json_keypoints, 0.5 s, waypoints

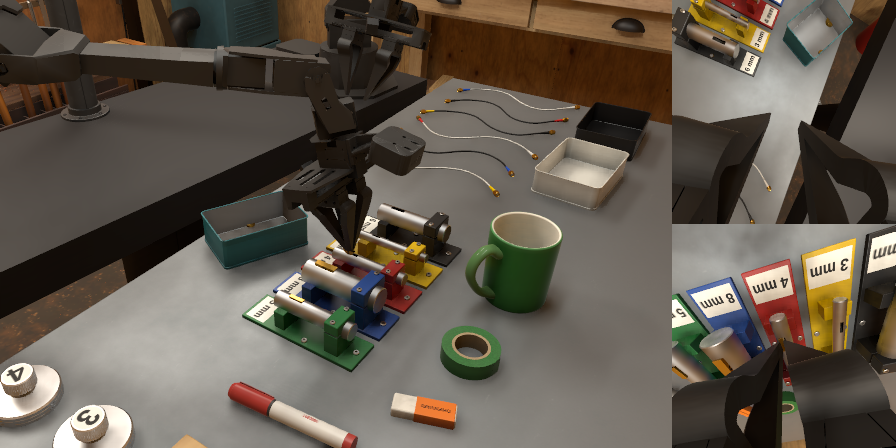R 496 -49 56, 24 3 -97, -11 99 0, 3. L 350 142 160, -1 -39 -92, -97 -23 10, 28. Camera 885 -531 476, -55 64 -54, 76 65 1
{"right": {"points": [466.5, -52.9, 172.4, 497.0, -60.6, 56.0, 494.5, -38.1, 56.1]}, "left": {"points": [351.4, 189.2, 270.3, 327.4, 136.6, 162.4, 373.5, 147.3, 157.5]}}

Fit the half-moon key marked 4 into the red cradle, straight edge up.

{"right": {"points": [470.6, -50.6, 168.3, 500.5, -57.5, 51.9, 498.4, -37.6, 51.9]}}
